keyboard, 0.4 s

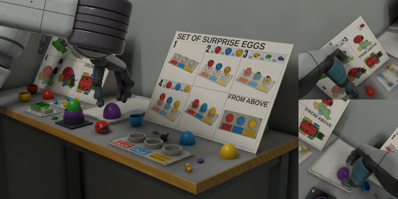R -125 399 1519, 0 100 1, 73 0 69, 62, tips 21 17 154, 34 99 155, 9 99 155. L -335 282 1824, 0 100 0, -84 0 -54, 119, tips 21 13 152, 30 -130 154, 6 -130 154. Camera 464, 0 26 97, 100 1 0

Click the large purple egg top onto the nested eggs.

R> d1 f28 e1
